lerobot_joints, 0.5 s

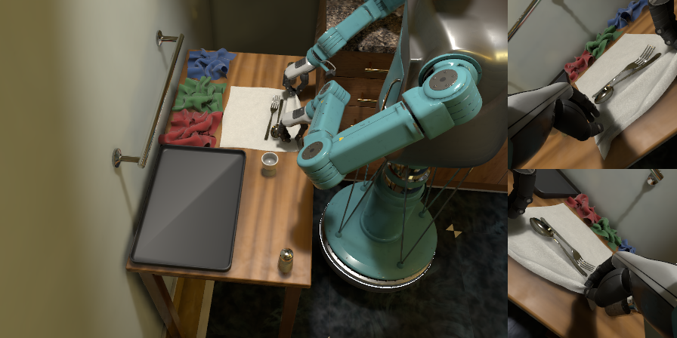R joints 26 41 -56 121 9 -76 59, 400 -162 38, -6 -1 -100, 100 8 -6, 0, tips 15 42 122, 20 54 124, 4 53 123. L joints 61 20 -100 112 15 -92 104, 384 38 37, -3 0 -100, -100 -9 3, 11, tips 15 -34 124, 21 -60 125, 4 -60 125. Torso joints 305. Base. Camera 343 957 1107, 10 -58 -81, -98 -18 0
{"right_j1.pos": 26.1, "right_j2.pos": 41.1, "right_j3.pos": -56.2, "right_j4.pos": 121.2, "right_j5.pos": 9.3, "right_j6.pos": -76.5, "right_j7.pos": 59.0, "right_grip.pos": 0, "right_thumb_x.pos": 15.1, "right_thumb_y.pos": 42.5, "right_thumb_z.pos": 122.0, "right_index_x.pos": 20.4, "right_index_y.pos": 54.5, "right_index_z.pos": 124.1, "right_middle_x.pos": 4.3, "right_middle_y.pos": 53.2, "right_middle_z.pos": 122.9, "left_j1.pos": 60.8, "left_j2.pos": 20.3, "left_j3.pos": -100.5, "left_j4.pos": 111.9, "left_j5.pos": 14.7, "left_j6.pos": -91.9, "left_j7.pos": 103.9, "left_grip.pos": 12, "left_thumb_x.pos": 14.6, "left_thumb_y.pos": -33.6, "left_thumb_z.pos": 124.1, "left_index_x.pos": 21.1, "left_index_y.pos": -60.2, "left_index_z.pos": 125.1, "left_middle_x.pos": 4.3, "left_middle_y.pos": -59.8, "left_middle_z.pos": 125.2, "t1.pos": 304.6, "forward.pos": 0.0, "left.pos": 0.0, "turn_left.pos": 0.0}

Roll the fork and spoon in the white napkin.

{"right_j1.pos": 26.1, "right_j2.pos": 41.1, "right_j3.pos": -56.2, "right_j4.pos": 121.2, "right_j5.pos": 9.3, "right_j6.pos": -76.5, "right_j7.pos": 59.0, "right_grip.pos": 0, "right_thumb_x.pos": 17.4, "right_thumb_y.pos": 56.5, "right_thumb_z.pos": 115.9, "right_index_x.pos": 19.9, "right_index_y.pos": 44.5, "right_index_z.pos": 120.0, "right_middle_x.pos": 4.5, "right_middle_y.pos": 50.8, "right_middle_z.pos": 121.9, "left_j1.pos": 60.2, "left_j2.pos": 19.9, "left_j3.pos": -101.5, "left_j4.pos": 112.3, "left_j5.pos": 12.4, "left_j6.pos": -93.0, "left_j7.pos": 104.9, "left_grip.pos": 27, "left_thumb_x.pos": 15.3, "left_thumb_y.pos": -27.3, "left_thumb_z.pos": 124.2, "left_index_x.pos": 21.2, "left_index_y.pos": -67.2, "left_index_z.pos": 125.3, "left_middle_x.pos": 4.3, "left_middle_y.pos": -67.3, "left_middle_z.pos": 125.2, "t1.pos": 304.6, "forward.pos": 0.0, "left.pos": 0.0, "turn_left.pos": 0.0}
